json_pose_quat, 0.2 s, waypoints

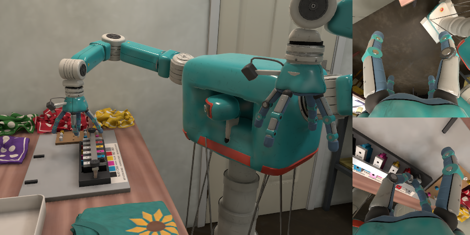R 432 -387 112, 1 0 -100, -57 -82 -1, 6, tips 0 -10 123, 77 0 121, 0 9 123, -80 0 120. L 316 333 301, 1 1 -100, 0 -100 -1, 126, tips 0 73 123, 73 0 123, 0 -73 123, -73 0 123. Base. Camera 817 598 488, -62 -73 -30, -77 64 3
{"right": {"position": [0.432, -0.387, 0.112], "rotation": [0.003, -0.954, 0.298, -0.003], "gripper": 0.006, "thumb": [0.000, -0.010, 0.123], "index": [0.077, 0.000, 0.121], "middle": [0.000, 0.009, 0.123], "ring": [-0.080, 0.000, 0.120]}, "left": {"position": [0.316, 0.333, 0.301], "rotation": [0.004, -1.000, 0.001, -0.004], "gripper": 0.126, "thumb": [0.000, 0.073, 0.123], "index": [0.073, 0.000, 0.123], "middle": [0.000, -0.073, 0.123], "ring": [-0.073, 0.000, 0.123]}, "base": [0.000, 0.000, 0.000]}

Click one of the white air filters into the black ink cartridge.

{"right": {"position": [0.447, -0.331, 0.111], "rotation": [0.005, -0.954, 0.299, -0.003], "gripper": 0.000, "thumb": [0.000, 0.000, 0.117], "index": [0.075, 0.000, 0.122], "middle": [0.000, -0.005, 0.115], "ring": [-0.077, 0.000, 0.121]}}
